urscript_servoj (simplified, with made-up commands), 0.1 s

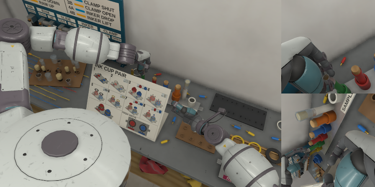R joints 90 58 -86 118 -56 16 -84, 631 4 190, -2 97 26, 45 24 -86, 11, tips 24 36 133, 26 80 136, 9 55 93. L joints 129 54 -117 112 52 -59 80, 765 244 143, 5 -1 -100, -99 -13 -5, 6, tips 20 -44 152, 33 -70 154, 7 -71 154. Torso joints 466. Base. Camera 40 -209 1059, 51 33 -80, 55 -84 1
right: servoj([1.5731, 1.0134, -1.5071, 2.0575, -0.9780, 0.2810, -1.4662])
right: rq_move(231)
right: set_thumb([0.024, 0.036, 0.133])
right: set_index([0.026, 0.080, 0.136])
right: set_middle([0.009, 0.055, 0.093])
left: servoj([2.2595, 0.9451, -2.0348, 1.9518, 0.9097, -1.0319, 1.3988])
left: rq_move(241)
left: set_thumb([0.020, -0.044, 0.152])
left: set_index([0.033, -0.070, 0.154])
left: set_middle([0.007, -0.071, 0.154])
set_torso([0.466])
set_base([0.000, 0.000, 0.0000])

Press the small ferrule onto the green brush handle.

right: servoj([1.5721, 1.0127, -1.5066, 2.0563, -0.9775, 0.2815, -1.4669])
right: set_index([0.026, 0.080, 0.135])
left: servoj([2.2506, 0.9435, -2.0349, 1.9481, 0.9024, -1.0276, 1.4021])
left: rq_move(255)
left: set_thumb([0.025, -0.073, 0.140])
left: set_index([0.031, -0.056, 0.148])
left: set_middle([0.007, -0.055, 0.147])
